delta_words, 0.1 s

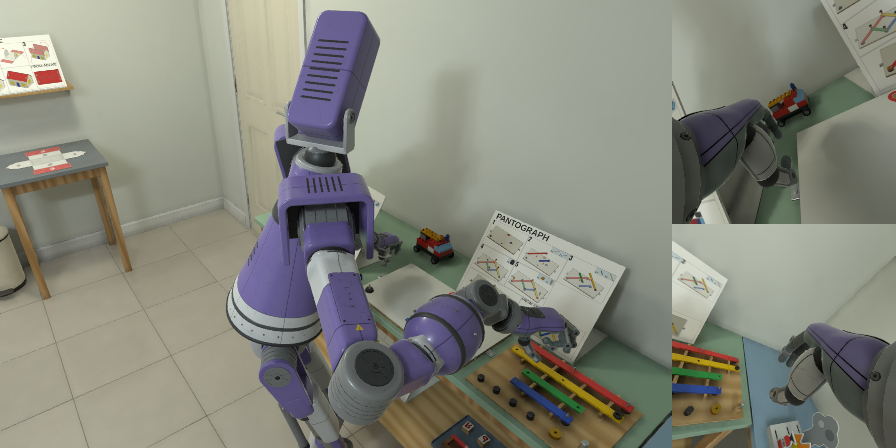R 422 689 714, 41 91 -5, 91 -40 13, 42, tips 15 18 124, 24 75 125, 6 76 125, -10 40 66. L 187 910 1388, 22 95 21, -64 30 -71, 18, tips 17 -24 107, 17 -70 108, 7 -43 74, -10 -40 66. Base. Camera 981, 0 48 87, 100 1 0

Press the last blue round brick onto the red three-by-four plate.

R down 1 close 1t500500500i500500500r500500500 L left 51 down 10 near 12 tipnear 2 cw 6 tipleft 6 close 1t500500500i499501500m500500500r500499499 B500500500
